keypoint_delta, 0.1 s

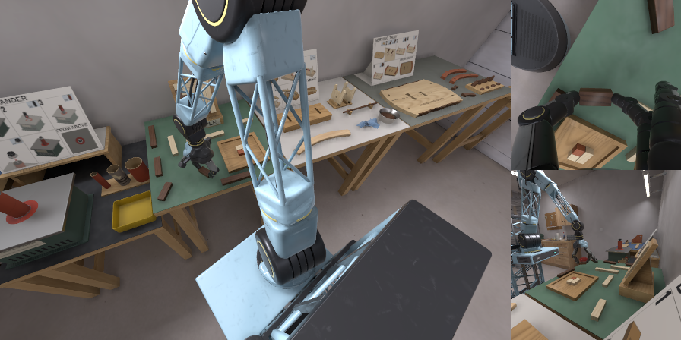R -226 682 528, -4 100 3, -83 -5 56, 54, tips 0 -40 176, 30 108 170, 0 37 178, -30 108 170. Base. Camera 748, 0 79 61, 100 0 0

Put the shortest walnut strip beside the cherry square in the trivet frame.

R531494544486499503522501502t500512498i500499500m500482496r500499500 B500500500
